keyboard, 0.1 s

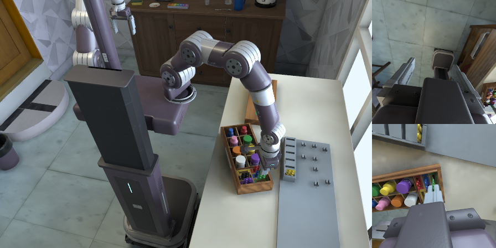R 240 930 627, -1 100 1, 12 1 -99, 3. L -378 707 1400, 0 100 0, 96 0 -26, 94. Base. Camera 1045, -5 72 69, 100 7 0

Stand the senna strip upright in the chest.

R> f1 z2
